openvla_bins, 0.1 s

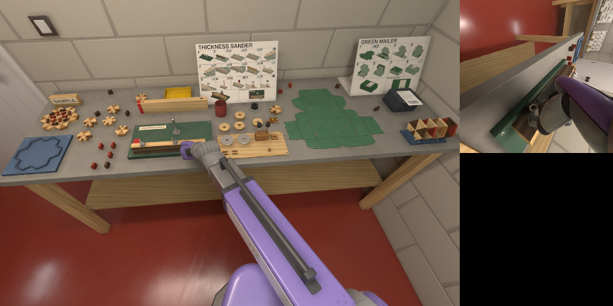R -153 -15 935, 12 -25 96, -95 24 18, 1, tips 14 32 122, 16 63 122, 7 33 77, -8 30 69, -18 31 62. Base. Camera 780, 0 -60 -80

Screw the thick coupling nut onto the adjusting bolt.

127 128 128 129 146 115 12 128 126 128 127 129 128 128 128 128 128 128 128 128 128 128 128 128 128
